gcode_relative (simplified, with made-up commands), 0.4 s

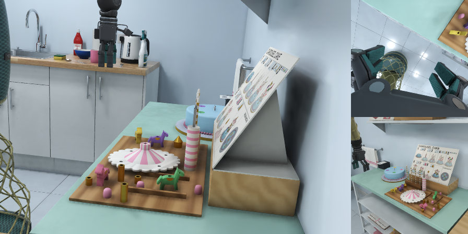R 617 -153 1074, 0 0 -100, 0 -100 0, 112. Base. Camera 762 -1513 1244, 9 96 -25, 99 -7 8

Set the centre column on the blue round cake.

G91 G1 X0.2 Y-0.2 Z-37.3 A0.0 B0.0 C0.0 S112.0
